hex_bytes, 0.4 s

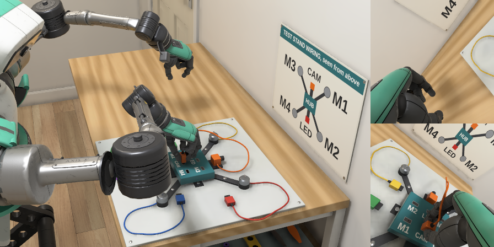R -8 727 1036, 4 100 2, 96 -5 26, 7, tips 14 34 124, 23 56 126, 7 57 125, -10 43 56, -22 42 51. L -26 626 1323, -13 94 33, -93 0 -36, 16, tips 14 -25 124, 15 -69 125, 6 -43 74, -10 -40 66, -22 -39 60. Base. Camera 779, 0 52 86, 100 0 0

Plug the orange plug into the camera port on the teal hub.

7F97F8852800800800FFF80B8787BE7F67BB7DC7F47C17DA800800800800800800800800800800800800D38800800800800800800800800800800800800800800800800800800
